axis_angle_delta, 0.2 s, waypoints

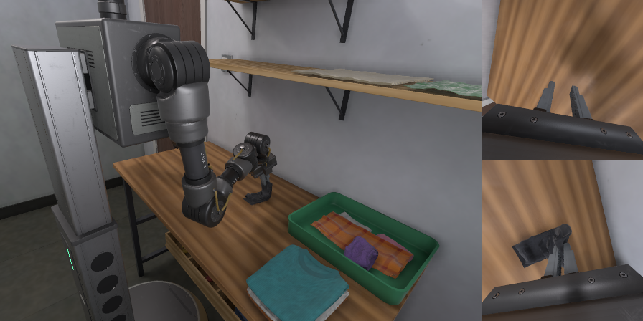R 500 -194 79, 41 5 -91, 89 -24 39, 7. L 397 183 100, 37 0 -93, -92 -18 -36, 30. Base. Camera -249 -751 585, 66 62 -41, 70 -71 5

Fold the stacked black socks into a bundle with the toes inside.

right position: -2.1 0.6 -0.7; rotation: -0.24 -0.83 0.51 9.2; gripper: 0.6
left position: 0.0 0.0 0.0
